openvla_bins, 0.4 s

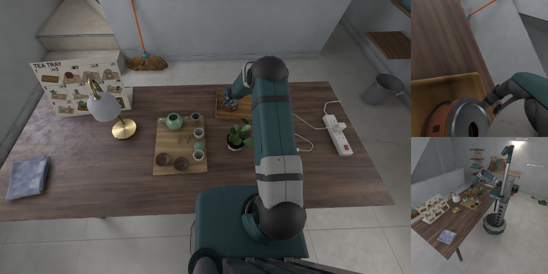R 145 -214 1046, 25 39 89, -38 -80 46, 59, tips 15 -4 124, 15 95 125, 7 45 63. Base. Head 0 60. Camera 848, 0 -50 -87

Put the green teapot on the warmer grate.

128 128 128 128 128 128 187 128 122 127 128 135 127 128 127 133 128 128 128 128 128
